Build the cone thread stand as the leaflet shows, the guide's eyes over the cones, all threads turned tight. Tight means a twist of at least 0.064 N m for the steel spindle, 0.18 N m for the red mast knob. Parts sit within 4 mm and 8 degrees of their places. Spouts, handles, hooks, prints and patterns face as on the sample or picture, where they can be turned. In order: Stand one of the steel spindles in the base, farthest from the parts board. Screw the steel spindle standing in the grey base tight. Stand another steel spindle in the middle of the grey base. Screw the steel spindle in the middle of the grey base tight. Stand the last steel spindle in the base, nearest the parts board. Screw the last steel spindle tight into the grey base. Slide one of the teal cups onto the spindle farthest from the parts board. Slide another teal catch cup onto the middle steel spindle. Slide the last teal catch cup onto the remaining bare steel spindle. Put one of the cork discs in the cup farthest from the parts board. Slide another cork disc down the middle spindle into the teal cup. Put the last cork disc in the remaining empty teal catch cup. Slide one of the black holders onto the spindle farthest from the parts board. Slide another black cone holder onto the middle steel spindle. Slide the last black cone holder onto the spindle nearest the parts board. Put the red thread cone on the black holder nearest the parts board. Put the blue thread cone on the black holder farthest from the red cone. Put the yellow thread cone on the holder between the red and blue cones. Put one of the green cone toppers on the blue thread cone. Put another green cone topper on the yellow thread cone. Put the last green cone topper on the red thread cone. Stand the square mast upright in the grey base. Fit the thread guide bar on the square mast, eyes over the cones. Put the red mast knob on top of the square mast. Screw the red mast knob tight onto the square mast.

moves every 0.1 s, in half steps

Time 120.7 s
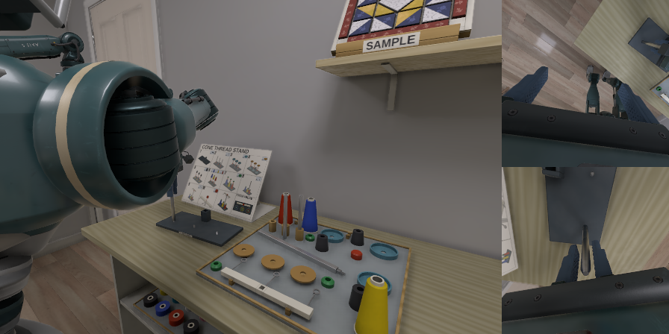C513 R426576464499600500493500400022e466499403 L353501462500600500598500480110e313466403

R500500500501388498500
R500500500503388500500
R500500500502388501500
R500500500500390500500
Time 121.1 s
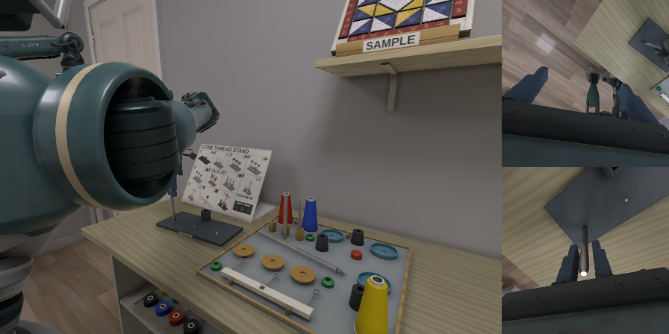C513 R426576464499600500569501428022e467501403 L353501462500600500598500480110e313466403

R500500500503390500500
R500500500503388500500
R502500501503388500500
R500500500503388500500
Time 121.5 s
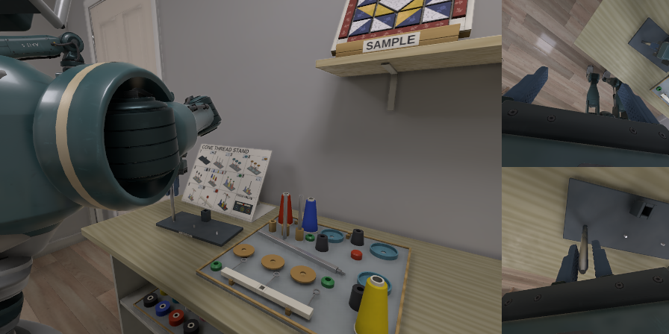C513 R426576464499600500600501502022e468503403 L353501462500600500598500480110e313466403

R500500500501388498500
R500500500501388498500
R500500500502390501500
R502500501502390501500e503502500
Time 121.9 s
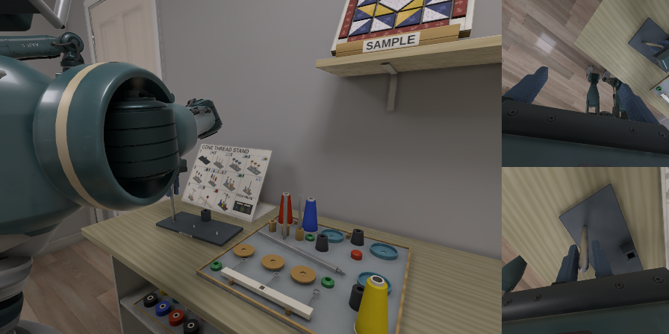C513 R426576464500600500566500575022e469505404 L353501462500600500598500480110e313466403

R500500500502388501500
R498500499503388500500
R500502500501388498500
R500500500501388498500
